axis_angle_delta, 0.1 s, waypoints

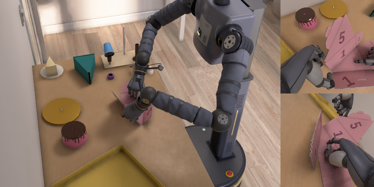R 447 -2 844, 13 21 -97, 53 81 24, 0, tips 32 78 94, 29 110 121, 5 40 64, -10 37 59, -22 37 55. L 508 180 940, -37 -39 -84, -93 11 35, 30, tips 16 -15 107, 16 -76 108, 6 -44 74, -10 -40 66, -22 -39 59. Base. Camera 841 1375 2167, -21 -72 -66, -96 28 0

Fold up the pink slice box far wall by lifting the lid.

right position: 0.2 -0.2 -0.4; rotation: -0.88 0.40 -0.26 1.2; thumb: 0.1 0.0 0.1; index: -0.1 -0.1 0.1; middle: 0.0 0.0 0.0; ring: 0.0 0.0 0.0; little: 0.0 0.0 0.0
left position: -2.5 -1.3 1.0; rotation: -0.85 0.53 0.04 2.6; gripper: 3.0; thumb: 0.0 0.0 0.0; index: 0.0 0.0 0.1; middle: 0.0 0.0 0.0; ring: 0.0 0.0 0.0; little: 0.1 0.0 0.0
